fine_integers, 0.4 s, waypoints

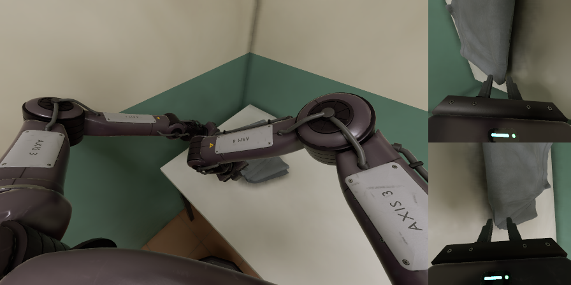R 494 0 73, 45 -41 -79, 47 -65 60, 30. L 659 135 70, 60 -44 -67, -37 59 -72, 30. Base. Head 14 49. Camera 132 22 645, 64 16 -75, 25 -97 0
49380,-9,7286,23948,8323,4062,3024,65930,13476,7036,-8345,23679,-9315,3006,0,0,0,2504,8493

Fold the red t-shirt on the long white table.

48971,-230,9264,24562,8927,4099,3024,65448,13602,8955,-8421,24157,-8630,3006,-3,3,0,2499,8494
